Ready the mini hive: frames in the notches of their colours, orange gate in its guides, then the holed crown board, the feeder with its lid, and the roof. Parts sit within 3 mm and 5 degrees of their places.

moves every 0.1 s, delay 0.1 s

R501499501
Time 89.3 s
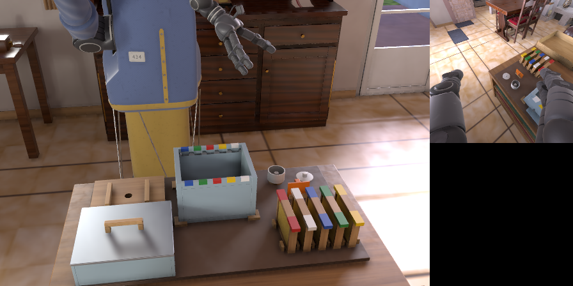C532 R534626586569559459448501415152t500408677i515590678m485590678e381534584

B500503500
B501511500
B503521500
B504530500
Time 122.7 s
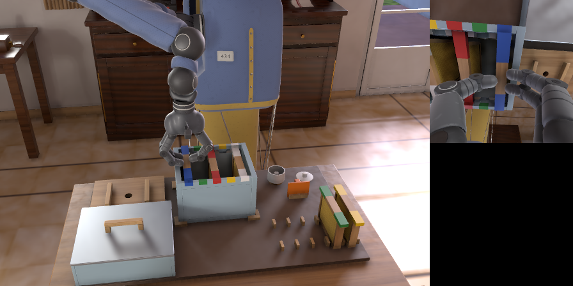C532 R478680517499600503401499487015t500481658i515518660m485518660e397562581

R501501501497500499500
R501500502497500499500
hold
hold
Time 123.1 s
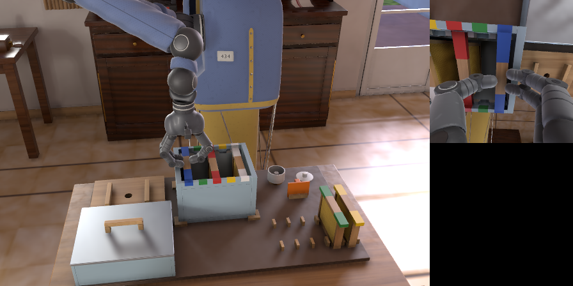C532 R478681517500600499401500487015t500481658i515518661m485518661e395563582

hold
Rt500502499i500498499m500498499
Rt500500499i500499500m500499500
Rt500498500i500502500m500502500
hold
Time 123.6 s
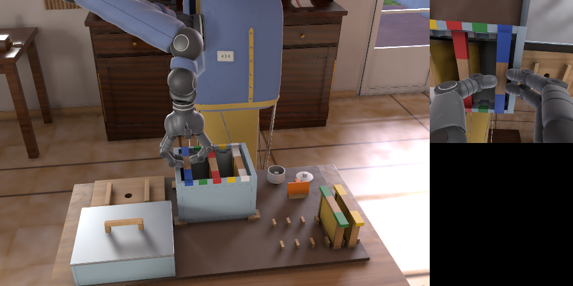C532 R478681517500600499401500487015t500480658i515518661m485518661e395563582

hold
hold
hold
hold
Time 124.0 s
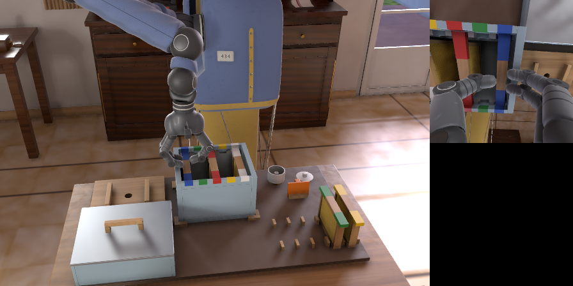C532 R478681517500600499401500487018t500479658i515520661m485520661e395563582

hold
hold
R504491501499500500500t500499501i500501500m500501500
R509483499498500500500
R521482496494500500500
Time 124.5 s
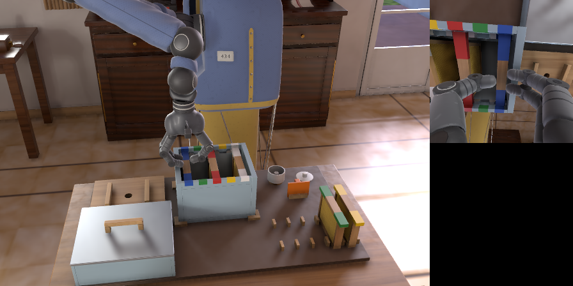C532 R479680517500600499401500487019t500479658i515520661m485520661e395563582

R534485492490500499500e515492497
R540490491487500498500e516493495
R542494490484500498500e515497493
R545497490483500497500e519499490
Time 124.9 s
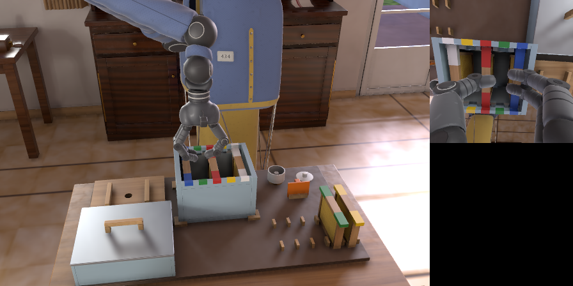C532 R491674513501599486401499488020t500478659i515521661m485521661e402558582

R548498489485500497500e526499488
R549498487491499498500e534500484
R550499486496499499500e540502482
R549500486e542503482
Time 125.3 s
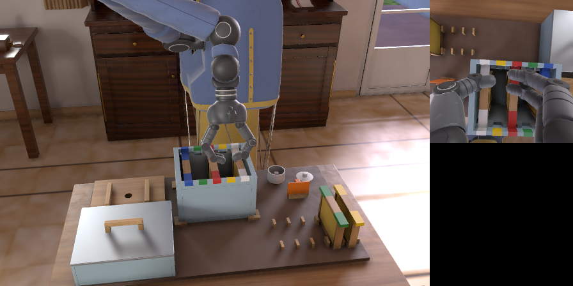C532 R512673506503594467401499487020t500478659i515521661m485521661e415556576

R549501487e544504483
R549500487
R548501487
R548501486
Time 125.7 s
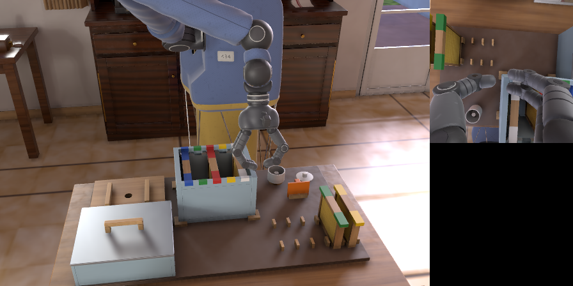C532 R533674499504594466401499487020t500478659i515521661m485521661e436557569

R549502486500500500500
R550503486505500500500
R549503486509500501500e557515489
R547505485512500501500e563518491
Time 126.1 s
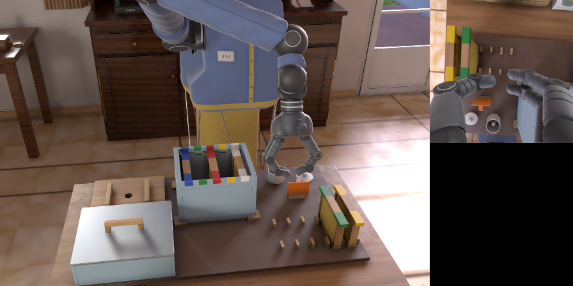C532 R555676493503595470401499487020t500478659i515521661m485521661e458561563

R548507485513500502500
R543511487510500501500
R535514490507500501500
R521515494
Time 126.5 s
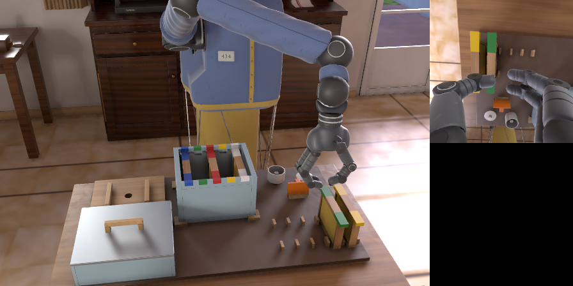C532 R575680486501599488401500487020t500478659i515521661m485521661e486570560

R510513499500500500500
R502507500
hold
R500499501
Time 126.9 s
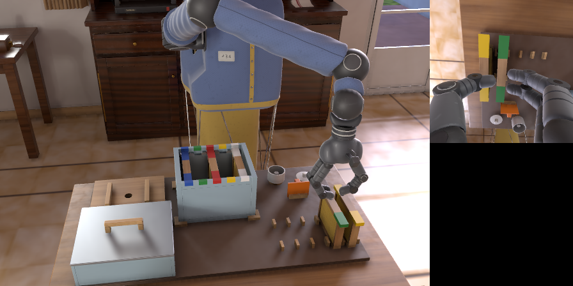C532 R581686484500600492401499487020t500478659i515521661m485521661e495576559

hold
R501500501500500500500
R500504500503500500500
R500510500505500500500
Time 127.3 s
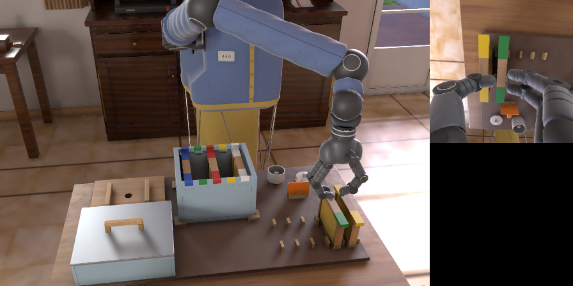C532 R581686484501600491401500487020t500478659i515521661m485521661e495576559

R500513500505500501500
R500513500505500501500
R501511501
R501508501
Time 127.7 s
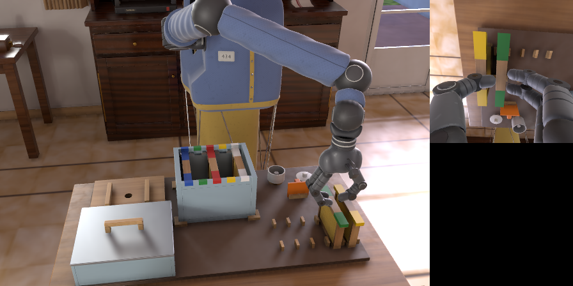C532 R581691483500600499401500487020t500478659i515521661m485521661e499582557

hold
hold
R500500501t500505500i500495500m500495500
Ri500494500m500494500
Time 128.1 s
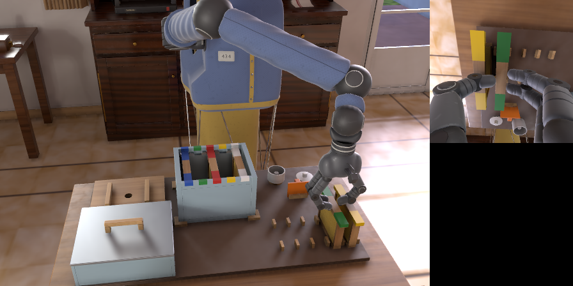C532 R581694483500600500401500487020t500478659i515521661m485521661e499583557

Rt500505500i500494499m500494499
R501501501t500500499i500499499m500499499
Rt500502497i500498498m500498498
Rt500504497i500497498
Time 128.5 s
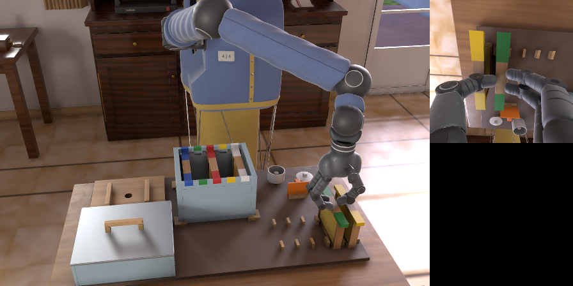C532 R581694483500600500401500487014t500480660i515517661m485517661e499583557

Ri500498499
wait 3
R501499502
hold
R500498501
hold
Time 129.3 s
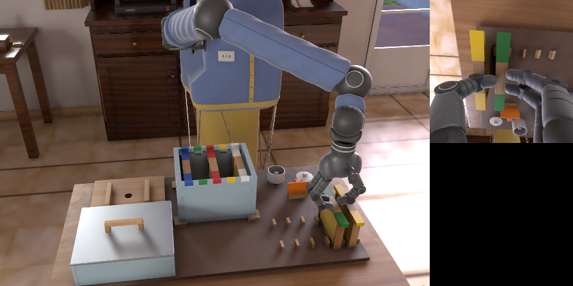C532 R581694483500600500401500487015t500480659i515517660m485517660e499583557

R501497501
R501495502
R500488502
R500480501
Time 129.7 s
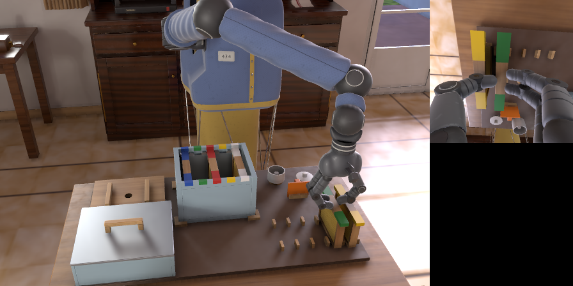C532 R581693483500600500401500487015t500480659i515518660m485518660e499583557

R499471502
R496464503
R488458506
R479455509
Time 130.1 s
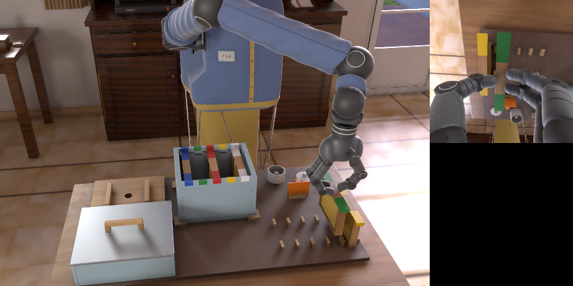C532 R579679484500600499401500487015t500480659i515518660m485518660e498576560

R470458512
R463463514
R458470516
R455476517
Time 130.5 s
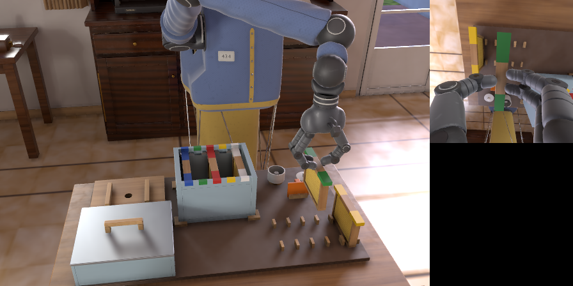C532 R565662489500600499401500487015t500480659i515518660m485518660e484562564

R453480518
R452484519e456480512
R452487519e459477517
R451489519e456482515
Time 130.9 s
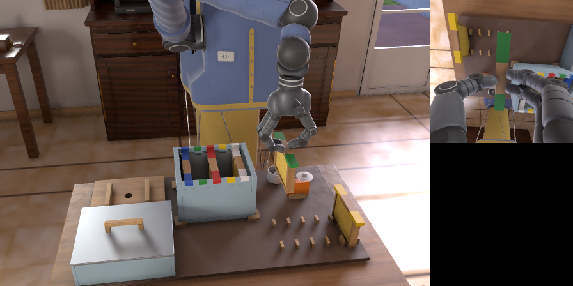C532 R544655497500600499401500487015t500480659i515518660m485518660e462552569

R451491519e454490512
R450492519e453494512
R450493519e454495514
R451493519
